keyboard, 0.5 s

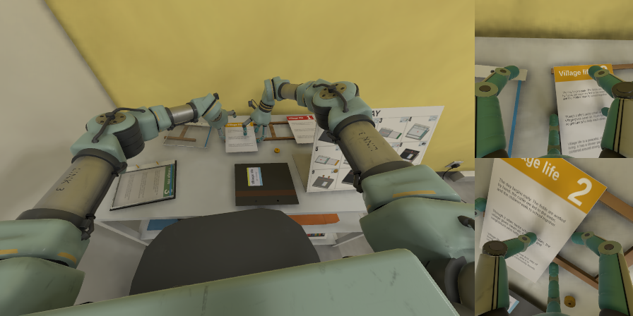R 80 536 581, -24 97 -1, 97 24 5, 64, tips 0 -40 147, 35 20 147, -35 20 147. L -72 503 621, 12 79 60, 84 -41 37, 120, tips 0 68 146, 59 -34 147, -59 -34 147. Base. Head -8 51. Camera 1339, 0 78 63, 100 0 0

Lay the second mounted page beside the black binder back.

R> a2 x1 index 0 -1 0 middle 1 -1 0 L> d3 w1 x1 middle 0 2 0
